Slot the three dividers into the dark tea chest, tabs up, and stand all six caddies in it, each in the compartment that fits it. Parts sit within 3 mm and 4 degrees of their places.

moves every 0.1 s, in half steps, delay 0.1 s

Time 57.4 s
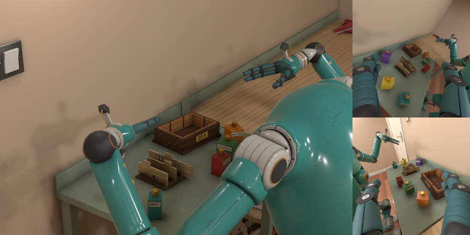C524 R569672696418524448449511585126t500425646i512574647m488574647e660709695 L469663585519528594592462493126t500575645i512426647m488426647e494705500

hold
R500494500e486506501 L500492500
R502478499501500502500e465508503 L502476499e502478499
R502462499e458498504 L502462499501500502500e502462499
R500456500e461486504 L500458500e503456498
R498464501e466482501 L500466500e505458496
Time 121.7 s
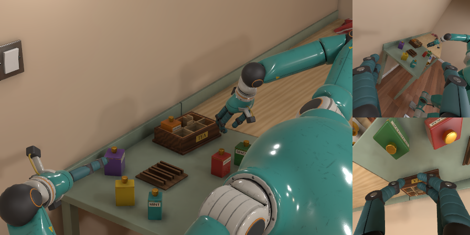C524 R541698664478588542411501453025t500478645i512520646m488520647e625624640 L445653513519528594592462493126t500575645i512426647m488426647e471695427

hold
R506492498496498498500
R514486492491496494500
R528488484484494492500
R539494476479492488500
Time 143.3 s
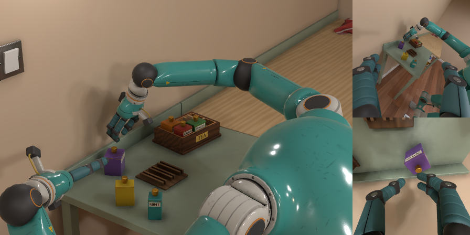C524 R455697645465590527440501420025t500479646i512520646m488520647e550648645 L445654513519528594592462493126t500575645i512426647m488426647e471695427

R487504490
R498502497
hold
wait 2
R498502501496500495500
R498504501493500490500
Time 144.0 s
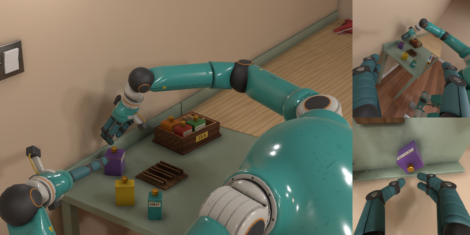C524 R452698643463588529440501420025t500479646i512520646m488520647e547649644 L445653513519528594592462493126t500575645i512426647m488426647e471695427

R498508501489500486500
R500512503487500482500
R500514503487500482500
R500516503488500484500
R498518501490500487500
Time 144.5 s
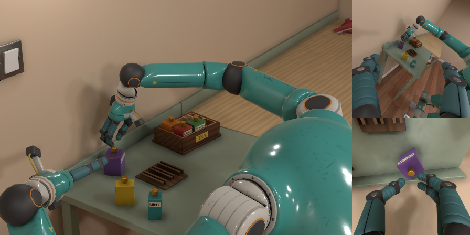C524 R452701643476595520440501420025t500479646i512520646m488520647e541649640 L445653513519528594592462493126t500575645i512426647m488426647e471695427

R498520501492500489500
R500522503
R500522500
R500514500
R500506500
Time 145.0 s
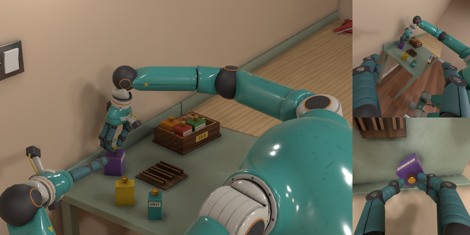C524 R452706643484598514440501420025t500479646i512520646m488520647e537651637 L445653513519528594592462493126t500575645i512426647m488426647e471695427

hold
Rt500505500i500496500m500495500
hold
Rt500505500i500496500m500494500
Rt500505500i500496500m500494500
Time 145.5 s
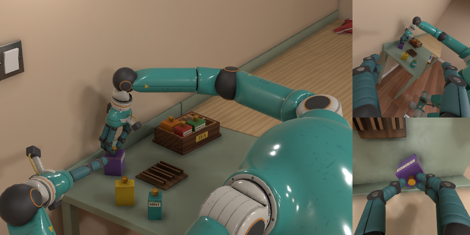C524 R452707643483598514440501420019t500482646i512518646m488518647e537652637 L445653513519528594592462493126t500575645i512426647m488426647e471695427

Rt500505500i500496500m500494500
Rt500505500i500496500m500494500
Rt500501499i500495500m500497499
Rt500502499i500499500m500498499
Rt500505498i500498499m500496498
Rt500509497i500497498m500494498
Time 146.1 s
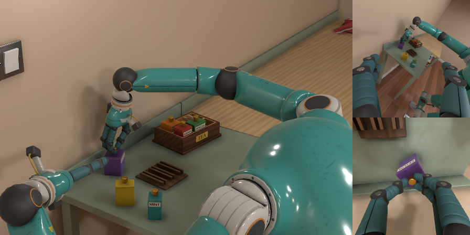C524 R452707643483598514440501420009t500486646i512513647m488512647e537652637 L445653513519528594592462493126t500575645i512426647m488426647e471695427

Rt500510497i500495498
Rm500493498
Rt500508497
Rt500506498m500494498
hold
R500496500
R502484503499504498500t500506497i500496498
R507468510497506500500
R522454526498510501500
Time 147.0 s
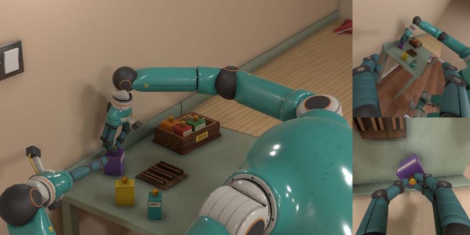C524 R452706643484598514439501421008t500487646i512513646m488511647e537651637 L445653513519528594592462493126t500575645i512426647m488426647e471695427

R539448543500516500500
R552448556500518500500t500508497i500495498m500493497
R556454563499518498500i500494498
R560458568499518498500t500509497m500492497
R560460568499516498500m500493497
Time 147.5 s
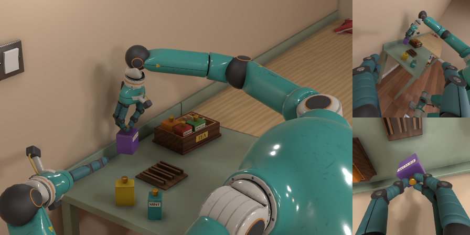C524 R463693656486598515429501430008t500487645i512513646m488511647e546645643 L445653513519528594592462493126t500575645i512426647m488426647e471695427

R561462569499516498500i500494498
R561466569500516500500
R562470571500516500500
R564472572499518498500
R565476574499518498500
